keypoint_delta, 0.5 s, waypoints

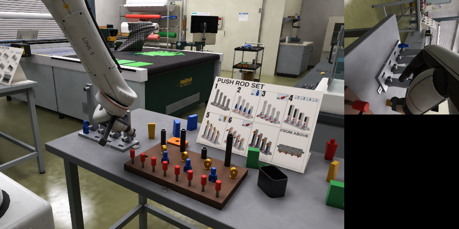R -161 372 867, 38 69 61, -84 -3 55, 25, tips 21 34 177, 22 100 178, 9 61 105, -14 57 94, -31 55 84. Base. Camera 462, 1 33 94, 100 -2 0

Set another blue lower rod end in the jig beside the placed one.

R642498431502499499510502494t500500500i500499500m500500501r500500500l500500500 B500500500
